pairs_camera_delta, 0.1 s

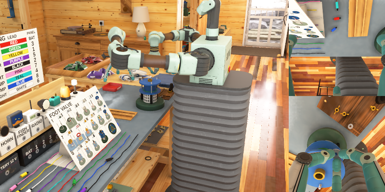R 69 -168 2099, 1 93 37, 96 10 -28, 10, tips 0 -13 144, 11 6 144, -12 6 144. L -146 -108 1709, 1 93 36, -13 -35 93, 142, tips 0 88 144, 76 -44 143, -76 -44 143. Base. Camera 1601, -1 -93 -36

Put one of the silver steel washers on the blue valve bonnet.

R: position x=-9 y=-4 z=-66 rotation rx=-0.3 ry=+0.1 rz=-0.2 grip=-10 thumb thumb_x=+0 thumb_y=+2 thumb_z=-1 index index_x=-4 index_y=-2 index_z=-2 middle middle_x=+4 middle_y=-2 middle_z=-2 | L: position x=+0 y=+0 z=+0 index index_x=+0 index_y=+0 index_z=+0 middle middle_x=+0 middle_y=+0 middle_z=+0 | base forward=+0 left=+0 turn_left=+0.0
